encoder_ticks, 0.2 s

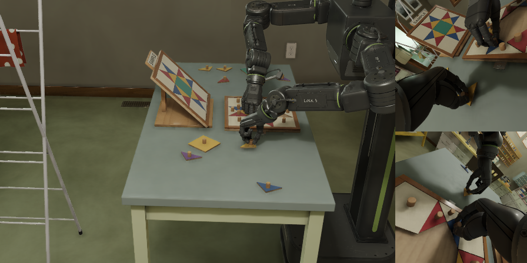R joints 87 8 -105 100 68 -40 26, 401 154 26, 0 0 -100, 23 97 0, 7, tips 13 30 105, 20 51 106, 5 48 105, -8 34 53, -18 33 48. L joints 96 88 -117 124 72 -35 9, 420 311 26, 0 0 -100, -85 53 0, 6, tips 13 -29 105, 20 -47 106, 5 -49 105, -8 -34 53, -18 -33 49. Torso joints 645. Base. Camera 540 1665 797, 3 -88 -48, -100 -4 0
3034,2140,848,3190,2821,1589,2341,7,13,30,105,20,51,106,5,48,105,-8,34,53,-18,33,48,3135,3053,717,3456,2871,1646,2147,6,13,-29,105,20,-47,106,5,-49,105,-8,-34,53,-18,-33,49,645,0,0,2048

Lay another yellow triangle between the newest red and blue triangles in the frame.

3035,2141,849,3191,2822,1589,2341,12,13,28,105,20,54,105,5,51,105,-8,34,53,-18,33,48,3161,3068,751,3476,2923,1595,2114,2,12,-31,105,20,-45,105,5,-48,105,-8,-34,53,-17,-33,49,645,0,0,2048
